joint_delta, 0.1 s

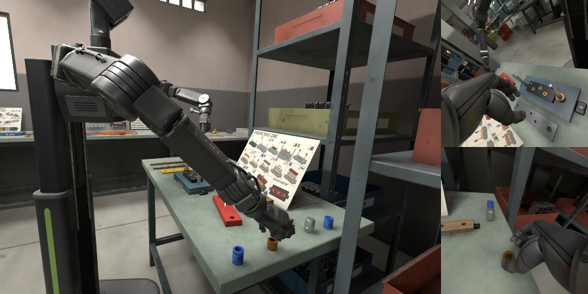R joints 76 49 -124 66 35 -2 109, 616 -341 54, 15 44 -88, 94 -33 0, 39, tips 13 14 105, 20 65 105, 5 65 105, -8 34 55, -18 32 50. L joints 100 73 -113 108 125 -60 -74, 422 261 231, 2 0 -100, 8 100 0, 28, tips 13 -19 104, 21 -59 106, 5 -60 106, -8 -34 56, -18 -33 50. Torso joints 831. Base. Camera 416 -845 372, 9 98 -18, 100 -9 4

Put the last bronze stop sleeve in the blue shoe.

R451488545465490508493499t500500500i500500500m500500500r500500500l500500500 L500500500500500500500501t500500500i500500500m500500500r500499499l501500499
